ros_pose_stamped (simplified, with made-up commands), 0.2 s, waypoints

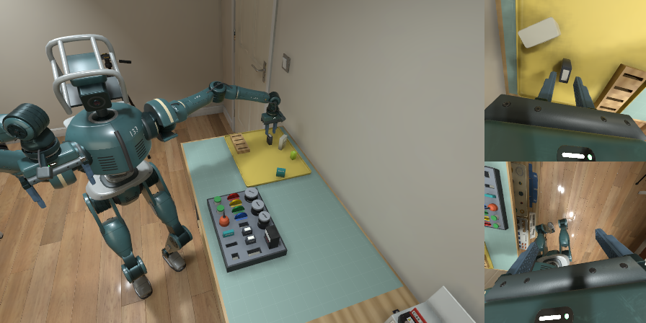R 355 -218 455, 0 0 -100, 0 -100 0, 110. L 184 783 86, 0 0 -100, -37 -93 0, 34. Base. Camera 1002 -220 984, -54 52 -66, 68 73 2
right_pose: {position: {x: 0.3550, y: -0.2180, z: 0.4546}, orientation: {x: -1.000, y: 0.000, z: 0.000, w: 0.000}}
right_gripper: {position: 0.1100}
left_pose: {position: {x: 0.1839, y: 0.7826, z: 0.0859}, orientation: {x: -0.982, y: 0.189, z: 0.002, w: 0.001}}
left_gripper: {position: 0.0344}
base: {forward: 0.0000, left: 0.0000, turn_left: 0.000}

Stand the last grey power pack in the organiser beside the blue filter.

right_pose: {position: {x: 0.3549, y: -0.2181, z: 0.4547}, orientation: {x: -1.000, y: 0.000, z: 0.000, w: 0.000}}
left_pose: {position: {x: 0.1837, y: 0.7828, z: 0.0855}, orientation: {x: -0.982, y: 0.189, z: 0.002, w: 0.001}}
base: {forward: -0.0001, left: 0.0000, turn_left: 0.000}
